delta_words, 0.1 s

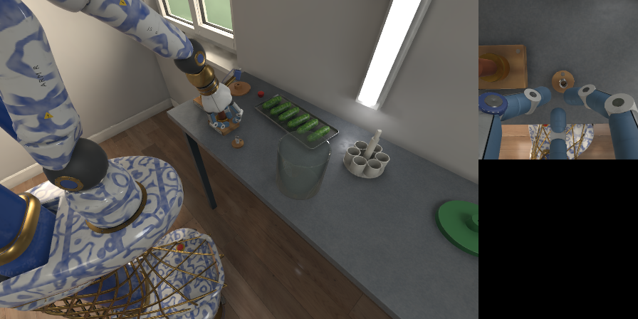R -69 458 574, 26 94 23, 19 18 -96, 17, tips 0 -17 144, 13 8 143, -14 8 144. Base. Camera 572, -6 75 66, 100 9 0

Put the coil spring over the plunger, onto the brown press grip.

R right 1 down 33 near 4 ccw 1 tipright 1 open 7t500495502i506504503m495503503 B500500500
